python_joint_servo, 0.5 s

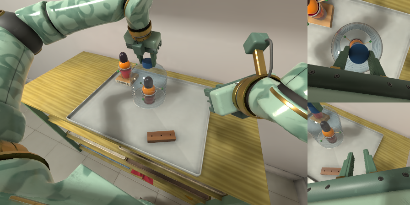R joints 120 28 -98 134 -151 84 -132, 444 -2 262, 69 38 -62, 62 -75 24, 24. L joints 109 51 -87 105 -132 109 22, 539 255 236, 33 3 -94, 6 -100 -1, 44. Torso joints 317. Base. Head 26 48. Camera 145 35 491, 60 30 -74, 44 -90 0
right.servo_j([2.102, 0.488, -1.717, 2.347, -2.642, 1.463, -2.296])
right.gripper.move(0.024)
left.servo_j([1.903, 0.884, -1.517, 1.833, -2.302, 1.905, 0.383])
left.gripper.move(0.044)
torso.move(0.317)
base.move(0.000, 0.000, 0.000)
head.move(0.457, 0.835)

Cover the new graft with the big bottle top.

left.servo_j([1.841, 0.896, -1.521, 1.859, -2.327, 1.851, 0.427])
left.gripper.move(0.041)
